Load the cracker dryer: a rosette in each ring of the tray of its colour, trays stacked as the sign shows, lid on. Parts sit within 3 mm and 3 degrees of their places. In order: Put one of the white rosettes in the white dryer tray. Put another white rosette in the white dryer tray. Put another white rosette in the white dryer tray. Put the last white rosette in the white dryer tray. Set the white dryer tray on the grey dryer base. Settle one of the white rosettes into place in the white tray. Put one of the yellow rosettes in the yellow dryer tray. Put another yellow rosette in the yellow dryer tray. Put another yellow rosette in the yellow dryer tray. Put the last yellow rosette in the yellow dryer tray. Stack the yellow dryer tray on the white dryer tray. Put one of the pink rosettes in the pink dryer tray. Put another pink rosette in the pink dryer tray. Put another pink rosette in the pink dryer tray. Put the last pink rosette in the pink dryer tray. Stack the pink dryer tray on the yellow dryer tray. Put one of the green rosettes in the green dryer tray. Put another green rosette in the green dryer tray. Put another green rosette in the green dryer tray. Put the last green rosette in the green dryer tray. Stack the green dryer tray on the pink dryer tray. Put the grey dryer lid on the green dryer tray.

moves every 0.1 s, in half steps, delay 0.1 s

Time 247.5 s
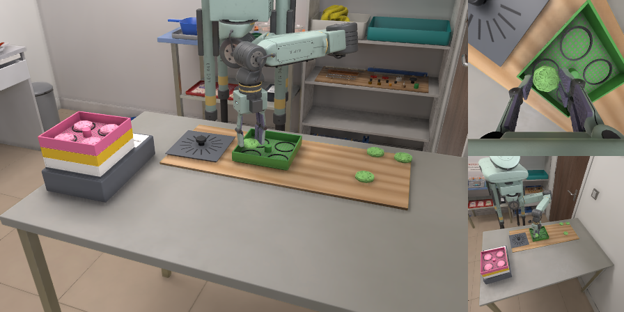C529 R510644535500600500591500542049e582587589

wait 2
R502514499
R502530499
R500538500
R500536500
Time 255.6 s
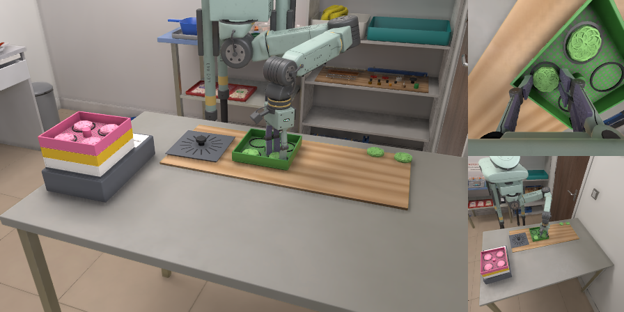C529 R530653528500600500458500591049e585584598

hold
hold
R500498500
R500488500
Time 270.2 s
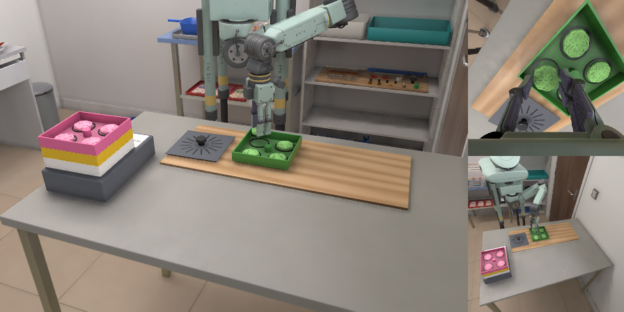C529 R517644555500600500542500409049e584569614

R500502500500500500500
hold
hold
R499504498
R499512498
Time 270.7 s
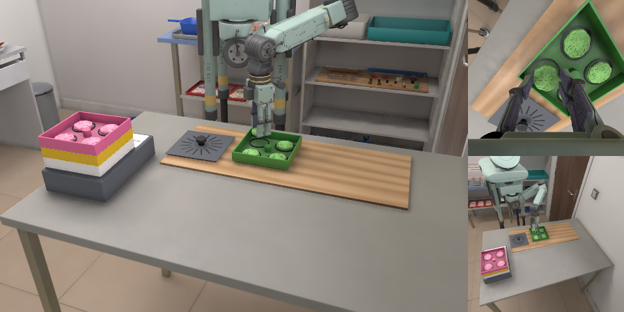C529 R517645555500600500542500409049e584569614

R499520498
R499526498
R499530498
R498530501
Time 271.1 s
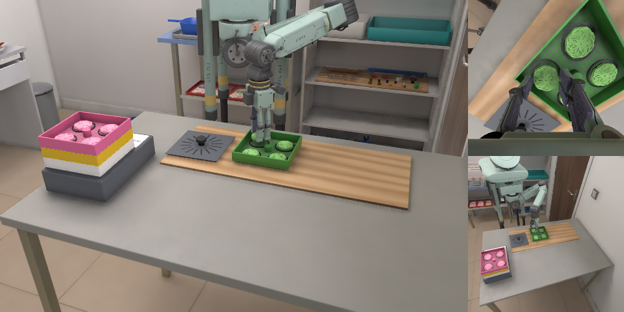C529 R517649554500600500542500409049e584570612

R500520500
R500510500499500498507
hold
R501502502500500500500
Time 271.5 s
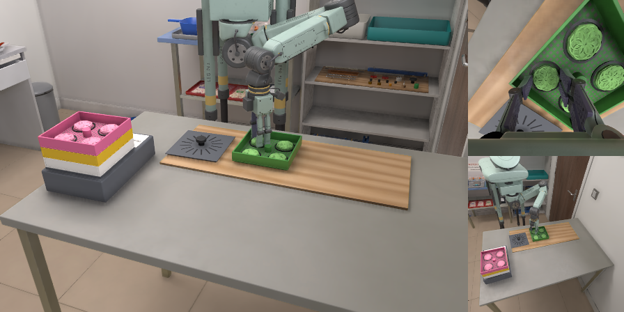C529 R517653555500600500542500409055e584571610

hold
R500498500
R500486500
R500472500
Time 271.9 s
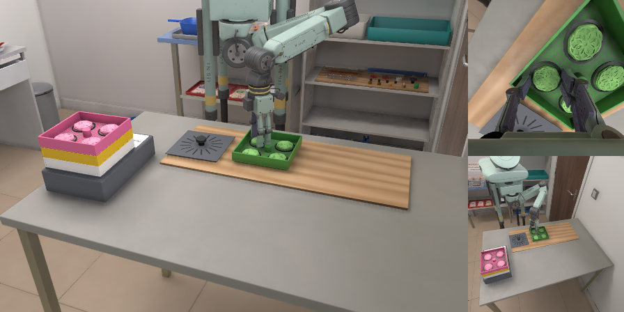C529 R517653555500600500542500409056e585571611

R502452499
R503438492500500500474
R515446468e496492498
R527472445
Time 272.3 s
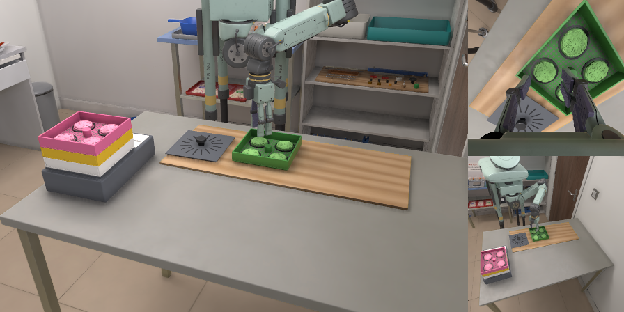C529 R518641552500600500542499409052e583567613

R530502440
R525524452
R514528470
R507522486
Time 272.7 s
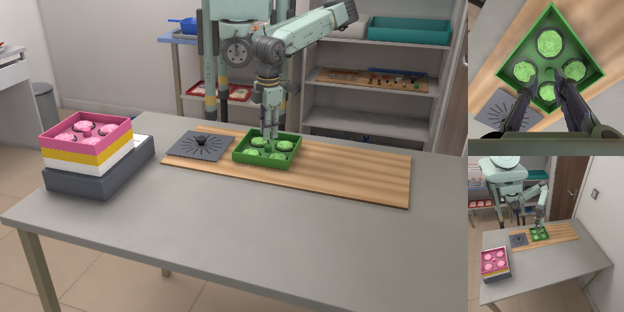C529 R523643542500600500542500409030e583570609

R502512496
hold
hold
hold
hold
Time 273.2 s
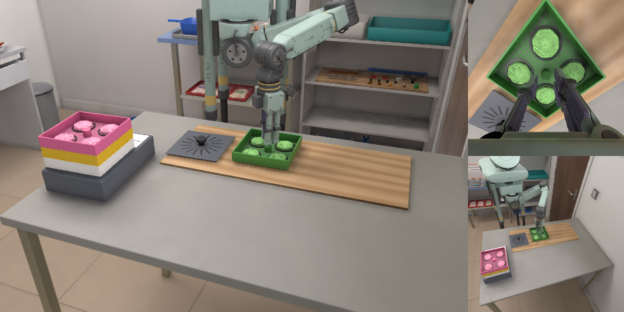C529 R523645541500600500542500409030e584571607

R500508500
R500516500
R498524501
R500528500
R500526500
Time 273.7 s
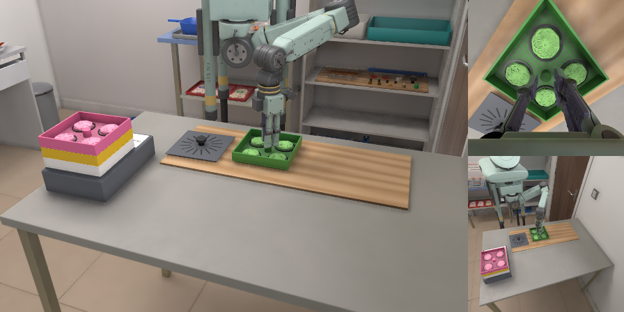C529 R523649541500600500542500409030e584573606

R500518500
R498510501
R500504500
R500502500
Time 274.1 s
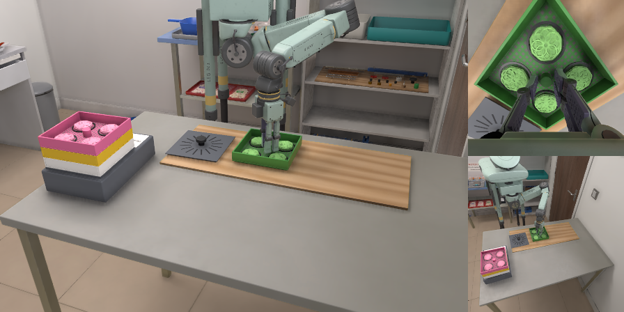C529 R523653541500600500542500409030e584574606

R500500500500500500486
hold
hold
hold
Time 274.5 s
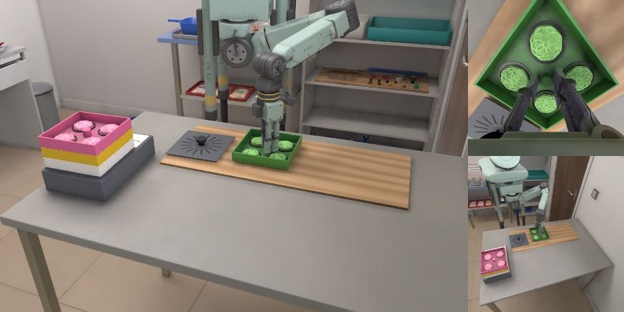C529 R523653541500600500542500409022e584574606

hold
hold
hold
R500494500
R500488500
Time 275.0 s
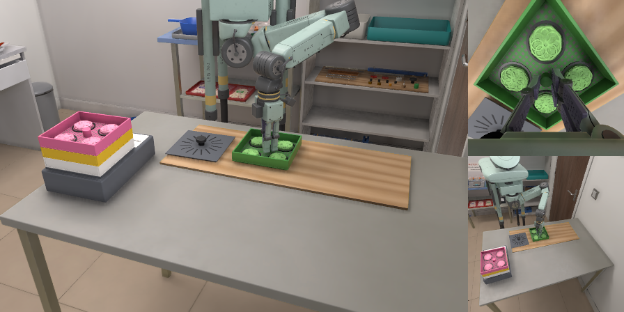C529 R523652541500600500541500409020e584573606

R490474498
R476462494500502500500
R454450487500510500500
R435444483500520500500e474478449
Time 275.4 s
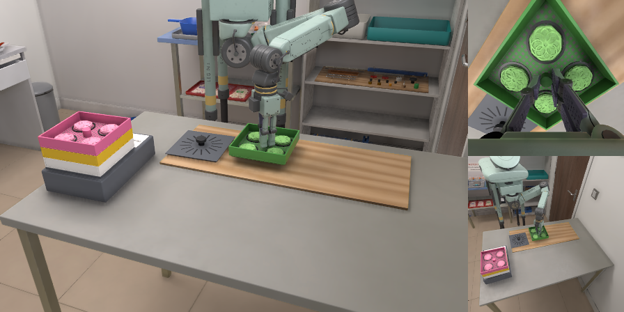C529 R518645540500600500539500408020e582570603

R421440479500528500500e469490431
R412438475500532500500e469512416
R412440478500534500500e464512415
R412440478501534502500
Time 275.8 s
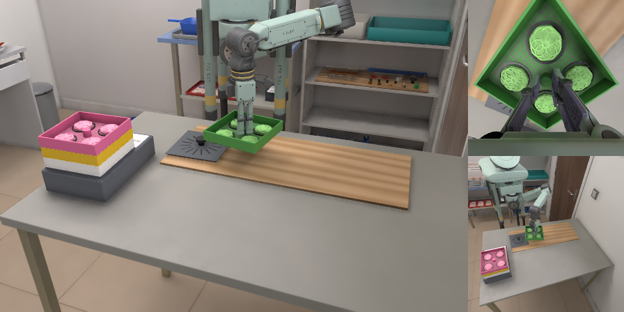C529 R503634536501600500520500402020e577569590

R411438477500536500500
R411440477500534500500
R411440477498534501500
R410440475498536501500
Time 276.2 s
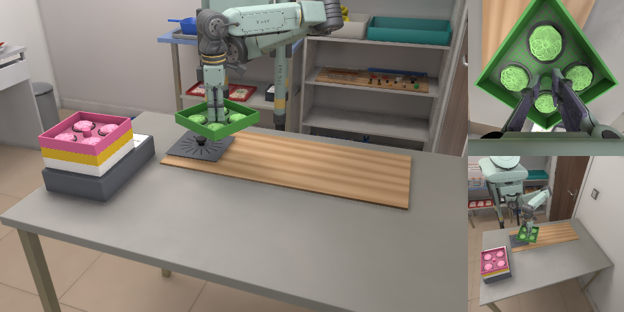C529 R484621531501600501494501400020e565566575

R408446476500534500500e426504429
R404454475500534500500e419522422
R401464472498534501500e413514433
R400470473498534501500
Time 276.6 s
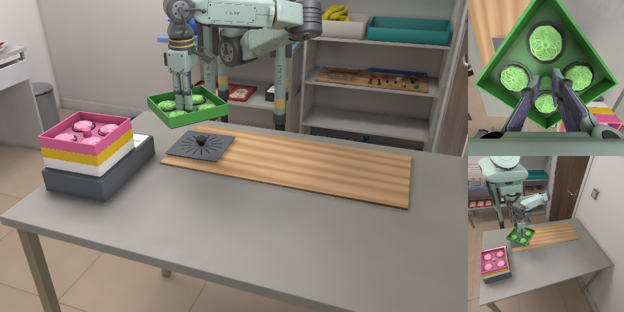C529 R461609525500600500466501406020e543566556

R398478474498534501500
R394486473498534501500
R393494471498536501500
R391498472498536501500
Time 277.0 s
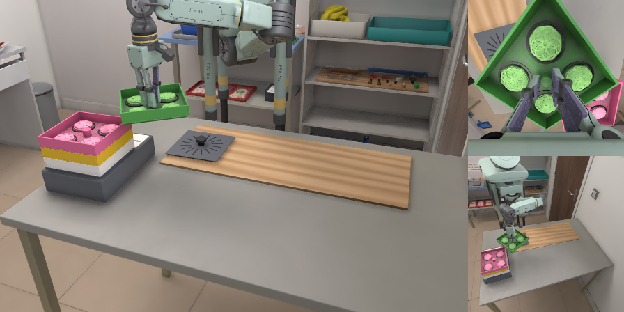C529 R441606520500600501446501416020e527565549

R393500471498534501500
R393500471498534501500
R394502470498534501500
R399504471498534501500
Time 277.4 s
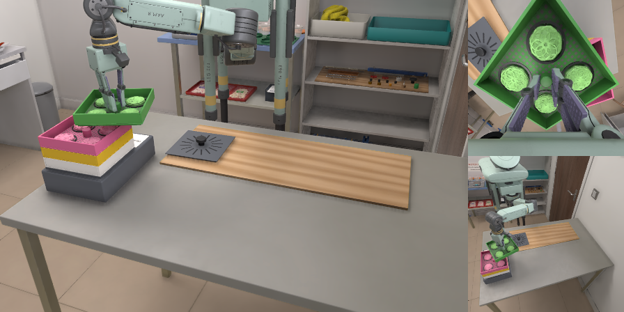C529 R418605514501600501426501433020e503567544

R415508475498532501500
R435510480496528501500
R461514486496522501500
R483514493498514501500
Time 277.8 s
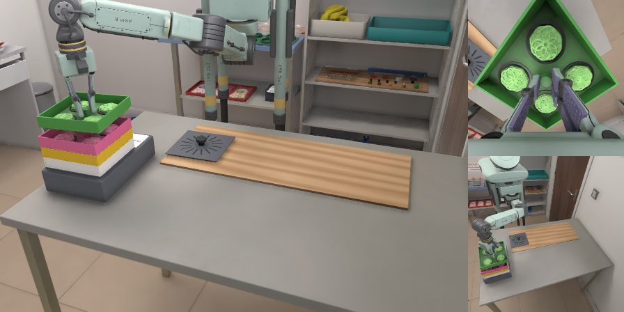C529 R401607510501600500413501451020e481570546

R497510497
R500504497
hold
hold
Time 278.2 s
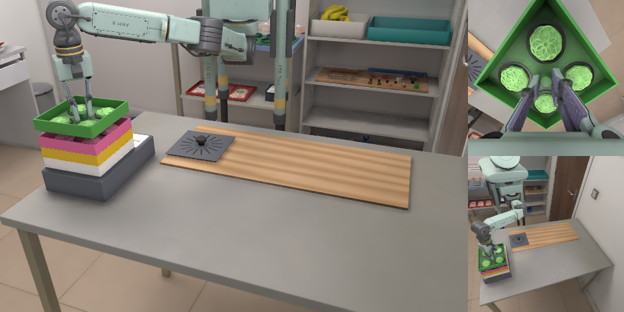C529 R400609509500600500411500455020e479571546

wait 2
R503502503500500497500
R504506505502502493500
R503510503502502493500
R500510500502500496500
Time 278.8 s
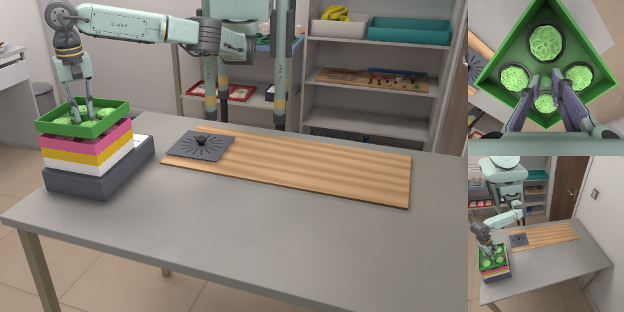C529 R401610509503600501410503456020e479572546

R499508498
R497506500
R496504498
R495502497
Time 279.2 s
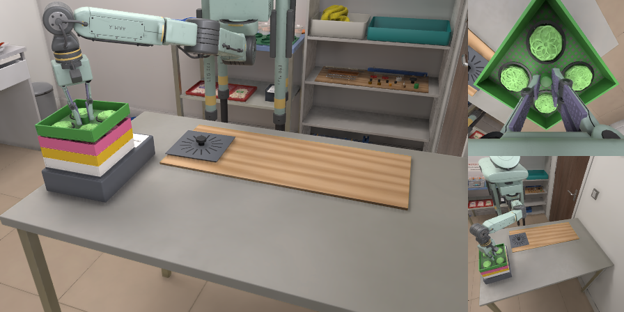C529 R400612509504600502411504456020e477573546

R496502498498500501500
R500504500497500505500
R501506502497500505500
R504504502498500507500
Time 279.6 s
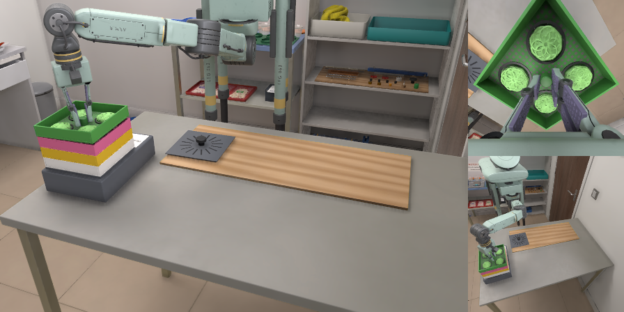C529 R400613509502600500411502455020e478573545

R504504502
R506502500
R501502502
hold
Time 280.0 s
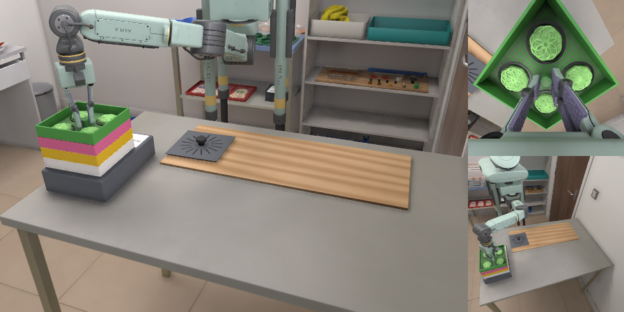C529 R401614509500600500410500456020e482573544

hold
R500502500500500500510
hold
hold
hold
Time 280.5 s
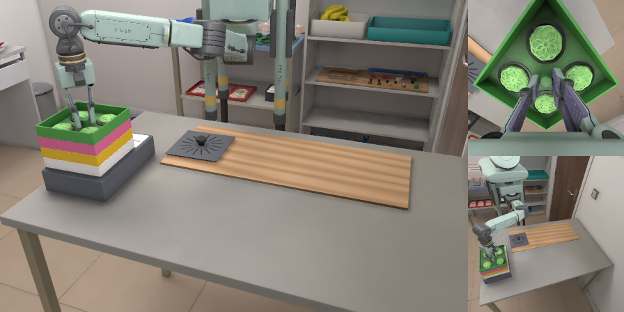C529 R400614509500600500410500456030e482573544

hold
hold
R500492500
R500480500
R503458503
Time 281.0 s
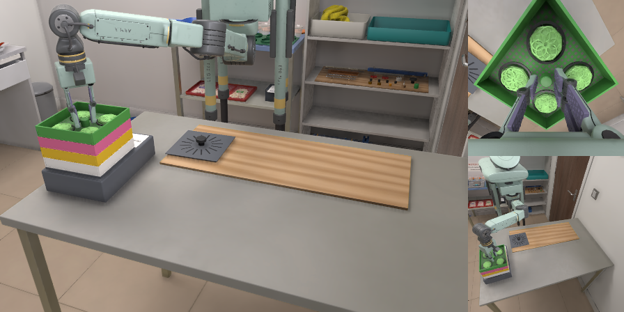C529 R401613509500600500410500455031e481573545

R507438505
R524432516499500498516
R553440534
R579464548
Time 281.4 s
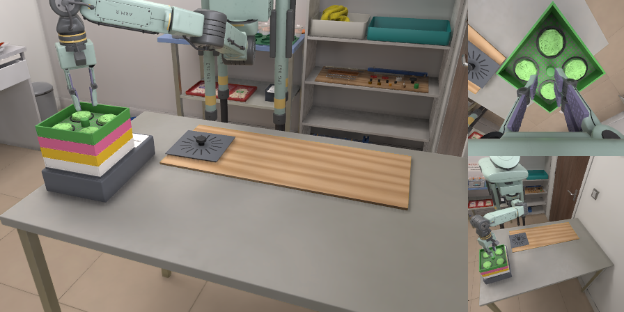C529 R404601512500600499410500456032e482568547

R588492553
R591516556503500500500
R588532556
R588542556
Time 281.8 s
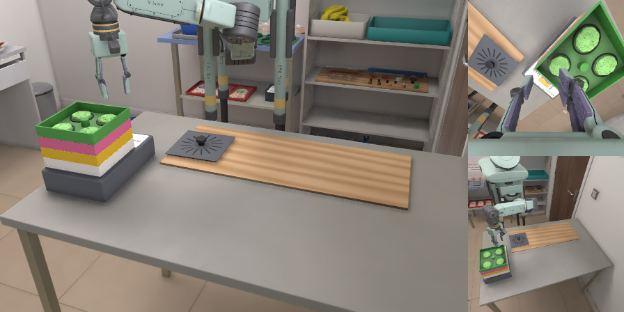C529 R423600523500600499410499456047e504564546

R584546551
R584552551
R581554551
R580556553503500500484
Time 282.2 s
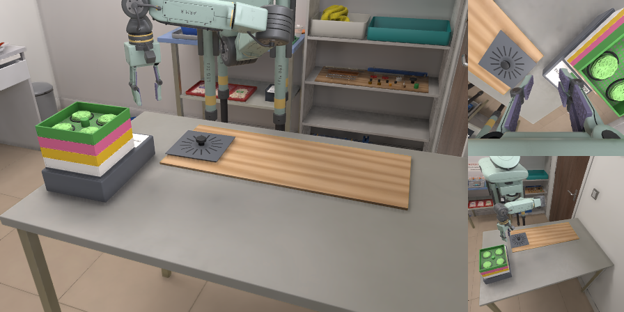C529 R440610534500600499410499455047e526567548

R583558553
R581558551
R579560548
R573566545e574542534
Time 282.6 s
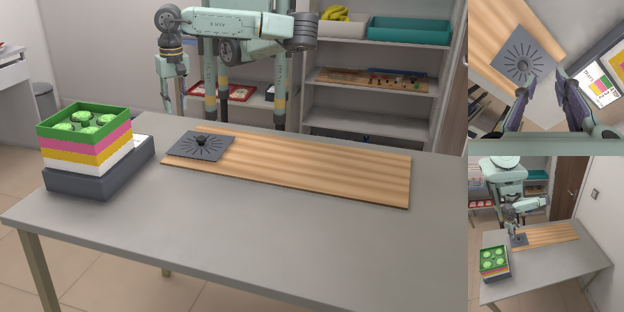C529 R460624546499600499410499455031e549574556

R565574542e567548532
R550574533502500499500e551544525
R531568521
R515554511502500499515
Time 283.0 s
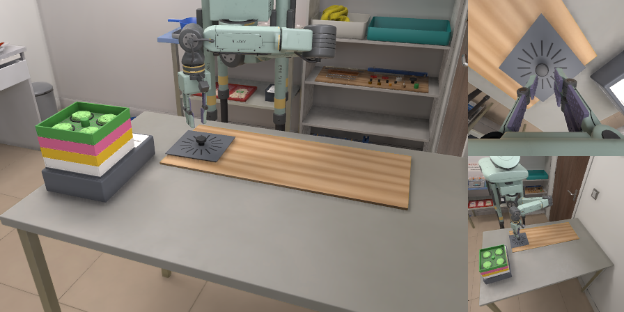C529 R470638553500600500410499455031e559581561

R505534503
R501520502
R500508500
hold
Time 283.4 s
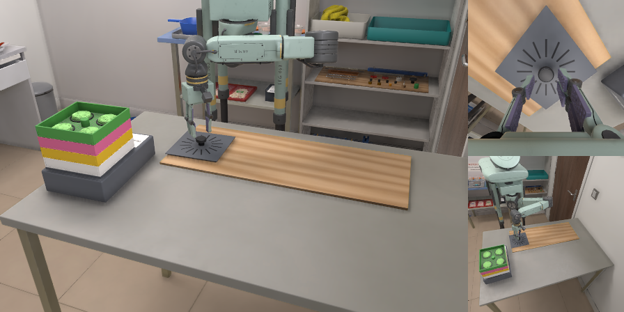C529 R471645554500600500410500455046e561585562

R500500500
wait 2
R502506499
R500514497
R502524499
